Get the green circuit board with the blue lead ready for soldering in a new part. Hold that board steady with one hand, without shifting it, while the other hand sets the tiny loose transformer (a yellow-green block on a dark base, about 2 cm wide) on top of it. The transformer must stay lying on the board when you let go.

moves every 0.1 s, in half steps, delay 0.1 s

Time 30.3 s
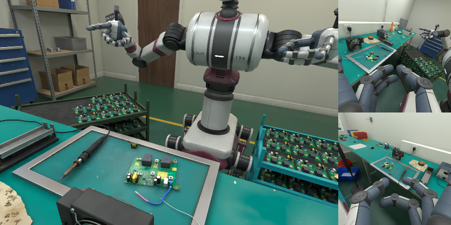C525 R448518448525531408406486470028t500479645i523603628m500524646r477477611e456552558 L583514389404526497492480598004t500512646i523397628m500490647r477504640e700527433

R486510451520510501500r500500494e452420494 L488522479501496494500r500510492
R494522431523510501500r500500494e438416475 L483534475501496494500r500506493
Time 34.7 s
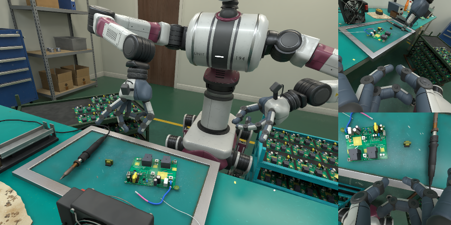C525 R476574376497595469401500511028t500479645i523603628m500524646r477478597e431502456 L557567380411544487478483596004t500512645i523397628m500490647r477522597e686536405

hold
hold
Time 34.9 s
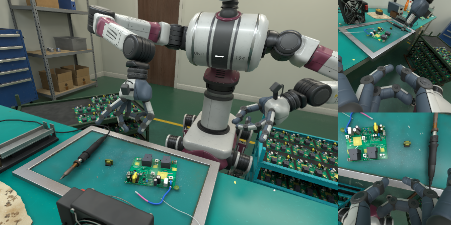C525 R476574376497595469401500511028t500479645i523603628m500524646r477478597e431502456 L557568380411544487478482596004t500512645i523397628m500490647r477522597e686540407

hold
R492500489i500499501 L485498493499498496500
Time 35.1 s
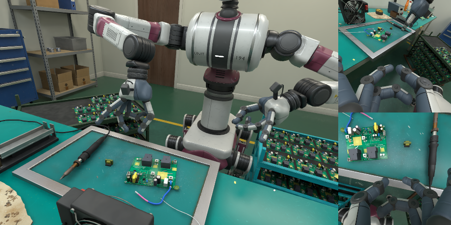C525 R476574376497595469401500510028t500479645i523603628m500524646r477478597e432502456 L557568380411544487477483596004t500512645i523397628m500490647r477522597e686541407

R483500475500502500500 L469494483499498491500e464526466
R474500459500504500500 L442492470499498488500e435532435
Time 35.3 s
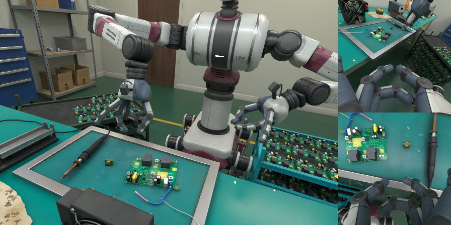C525 R475574375497595469401500511028t500479645i523603628m500524646r477478597e432502456 L555567379412546486477483596004t500512645i523397628m500490647r477522597e684542406

R468500447497504500500 L421490460500498486500e411526414
R464502442497504500500 L406492453499498484500e392516405
